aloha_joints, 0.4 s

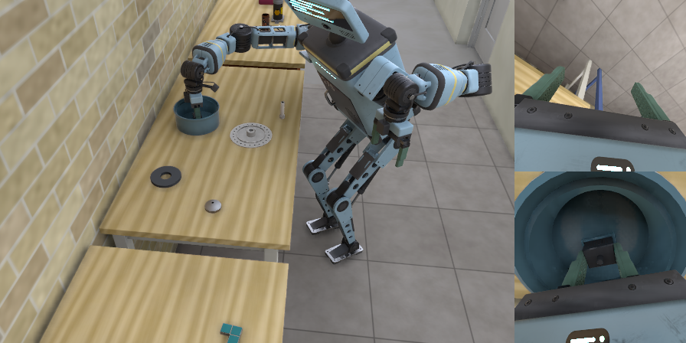R joints 125 20 -101 57 -81 85 -134, 658 -185 37, 0 0 -100, 18 98 0, 43. L joints 66 125 -24 106 122 -97 0, 288 557 256, 0 0 -100, 0 100 0, 110. Torso joints 364. Base. Camera 1069 1379 1081, -31 -70 -65, -91 40 0
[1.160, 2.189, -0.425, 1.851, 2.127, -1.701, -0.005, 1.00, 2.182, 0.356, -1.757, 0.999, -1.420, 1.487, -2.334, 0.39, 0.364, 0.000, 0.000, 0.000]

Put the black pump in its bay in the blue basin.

[1.160, 2.190, -0.425, 1.851, 2.127, -1.700, -0.004, 1.00, 2.182, 0.356, -1.757, 0.999, -1.420, 1.487, -2.334, 0.52, 0.364, 0.000, 0.000, 0.000]
